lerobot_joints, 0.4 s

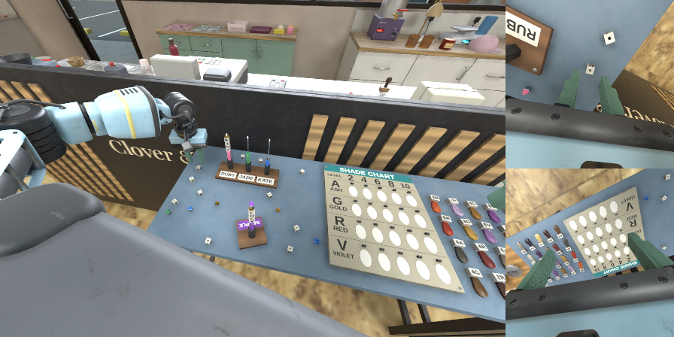R joints 130 57 -83 114 -69 108 -120, 399 -280 1180, 0 0 -100, 0 100 0, 110. L joints 101 58 -96 85 -93 77 -129, 521 410 905, 1 0 -100, -40 91 -1, 31. Torso joints 468. Base. Head 22 47. Camera 146 31 1387, 63 26 -73, 38 -92 0
{"right_j1.pos": 129.8, "right_j2.pos": 57.5, "right_j3.pos": -83.3, "right_j4.pos": 113.6, "right_j5.pos": -69.1, "right_j6.pos": 107.5, "right_j7.pos": -119.9, "right_grip.pos": 100, "left_j1.pos": 101.1, "left_j2.pos": 58.4, "left_j3.pos": -95.7, "left_j4.pos": 84.8, "left_j5.pos": -92.8, "left_j6.pos": 77.3, "left_j7.pos": -129.2, "left_grip.pos": 28, "t1.pos": 468.3, "forward.pos": 0.0, "left.pos": 0.0, "turn_left.pos": 0.0, "pan.pos": 22.4, "tilt.pos": 47.3}

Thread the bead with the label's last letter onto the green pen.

{"right_j1.pos": 129.7, "right_j2.pos": 57.5, "right_j3.pos": -83.3, "right_j4.pos": 113.6, "right_j5.pos": -69.2, "right_j6.pos": 107.5, "right_j7.pos": -119.9, "right_grip.pos": 100, "left_j1.pos": 100.0, "left_j2.pos": 58.3, "left_j3.pos": -95.9, "left_j4.pos": 84.5, "left_j5.pos": -93.2, "left_j6.pos": 76.2, "left_j7.pos": -130.0, "left_grip.pos": 28, "t1.pos": 468.4, "forward.pos": 0.0, "left.pos": 0.0, "turn_left.pos": 0.0, "pan.pos": 22.4, "tilt.pos": 47.2}
